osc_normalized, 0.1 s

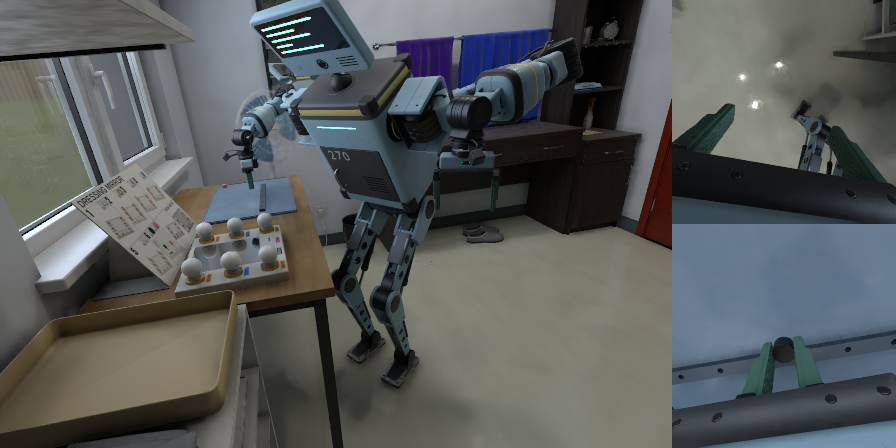R 190 -530 68, -1 -1 -100, -56 -83 1, 23. L 237 460 172, -1 1 -100, 41 -91 -1, 110. Base. Camera 987 789 474, -65 -66 -39, -68 72 -9

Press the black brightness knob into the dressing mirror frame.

[0.088, 0.064, 0.091, 0.000, 0.000, 0.000, 1.00, 0.000, 0.000, 0.000, 0.000, 0.000, 0.000, -1.00, 0.000, 0.000, 0.000]
